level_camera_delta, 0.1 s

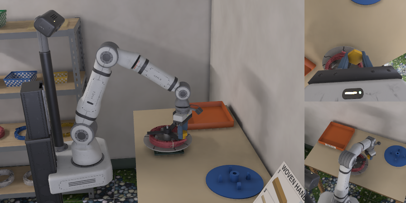R 113 866 1599, 0 100 0, -50 0 -87, 38. Base. Camera 1002, -2 40 92, 100 4 0

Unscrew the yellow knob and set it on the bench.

R521539465500510499462
